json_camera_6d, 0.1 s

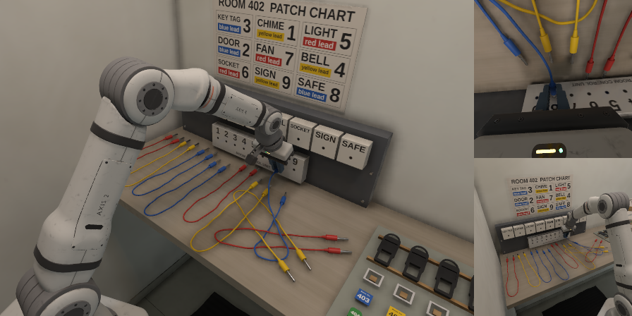R 128 29 977, 25 59 77, -78 -35 52, 13. Camera 608, 2 -85 -53
{"arm": {"position": [0.128, 0.029, 0.977], "rotation": [-0.571, 0.732, -0.373, -0.783, -0.348, 0.516], "gripper": 0.013}}

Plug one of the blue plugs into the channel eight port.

{"arm": {"position": [0.134, 0.026, 0.983], "rotation": [-0.570, 0.736, -0.366, -0.781, -0.348, 0.518], "gripper": 0.000}}
